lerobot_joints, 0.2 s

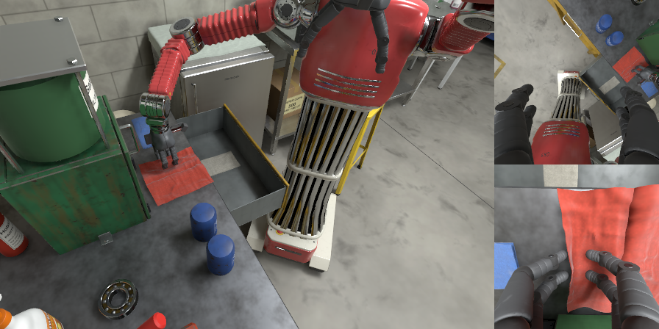R joints 25 71 -35 90 -108 81 144, 423 -538 875, 0 0 -100, 68 74 0, 28, tips 18 -22 146, 18 22 146, -18 21 146, -18 -22 146. L joints 124 -6 -80 51 -66 114 -25, 465 -76 1390, 0 0 -100, 0 -100 0, 126, tips 18 74 147, 18 -74 147, -18 -74 147, -18 74 147. Torso joints 519. Camera 1027 -123 1654, -65 -13 -75, -27 96 7
{"right_j1.pos": 24.8, "right_j2.pos": 70.6, "right_j3.pos": -34.6, "right_j4.pos": 89.9, "right_j5.pos": -108.0, "right_j6.pos": 80.7, "right_j7.pos": 143.5, "right_grip.pos": 22, "right_thumb_x.pos": 18.4, "right_thumb_y.pos": -21.7, "right_thumb_z.pos": 146.2, "right_index_x.pos": 18.4, "right_index_y.pos": 21.8, "right_index_z.pos": 146.0, "right_middle_x.pos": -18.4, "right_middle_y.pos": 21.5, "right_middle_z.pos": 146.2, "right_ring_x.pos": -18.4, "right_ring_y.pos": -21.9, "right_ring_z.pos": 146.5, "left_j1.pos": 124.4, "left_j2.pos": -5.6, "left_j3.pos": -80.4, "left_j4.pos": 51.5, "left_j5.pos": -65.9, "left_j6.pos": 114.0, "left_j7.pos": -24.8, "left_grip.pos": 100, "left_thumb_x.pos": 18.4, "left_thumb_y.pos": 74.0, "left_thumb_z.pos": 146.6, "left_index_x.pos": 18.4, "left_index_y.pos": -74.0, "left_index_z.pos": 146.6, "left_middle_x.pos": -18.4, "left_middle_y.pos": -74.0, "left_middle_z.pos": 146.6, "left_ring_x.pos": -18.4, "left_ring_y.pos": 74.1, "left_ring_z.pos": 146.5, "t1.pos": 519.4}

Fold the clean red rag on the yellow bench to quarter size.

{"right_j1.pos": 24.8, "right_j2.pos": 70.5, "right_j3.pos": -34.7, "right_j4.pos": 89.7, "right_j5.pos": -108.1, "right_j6.pos": 80.8, "right_j7.pos": 143.5, "right_grip.pos": 14, "right_thumb_x.pos": 18.4, "right_thumb_y.pos": -15.7, "right_thumb_z.pos": 146.2, "right_index_x.pos": 18.4, "right_index_y.pos": 15.8, "right_index_z.pos": 146.0, "right_middle_x.pos": -18.4, "right_middle_y.pos": 15.5, "right_middle_z.pos": 146.2, "right_ring_x.pos": -18.4, "right_ring_y.pos": -14.9, "right_ring_z.pos": 146.5, "left_j1.pos": 124.4, "left_j2.pos": -5.7, "left_j3.pos": -80.4, "left_j4.pos": 51.3, "left_j5.pos": -65.9, "left_j6.pos": 114.1, "left_j7.pos": -24.8, "left_grip.pos": 100, "left_thumb_x.pos": 18.4, "left_thumb_y.pos": 74.0, "left_thumb_z.pos": 146.6, "left_index_x.pos": 18.4, "left_index_y.pos": -74.0, "left_index_z.pos": 146.6, "left_middle_x.pos": -18.4, "left_middle_y.pos": -74.0, "left_middle_z.pos": 146.6, "left_ring_x.pos": -18.4, "left_ring_y.pos": 74.1, "left_ring_z.pos": 146.5, "t1.pos": 519.3}
